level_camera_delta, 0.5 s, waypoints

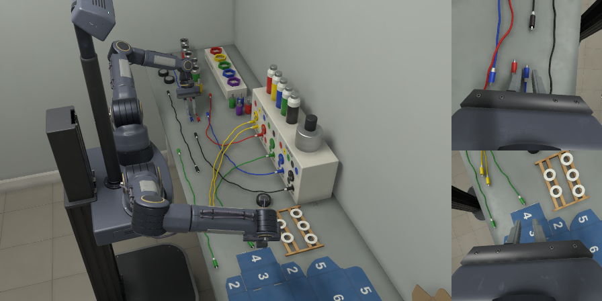R 108 1141 909, 0 88 47, 100 0 1, 24. L -167 1254 1767, 12 88 -45, -97 0 -25, 21. Base. Camera 1301, 0 65 76, 100 0 0

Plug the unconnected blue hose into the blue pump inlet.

R500500500 L501531499500499500500 B500500500
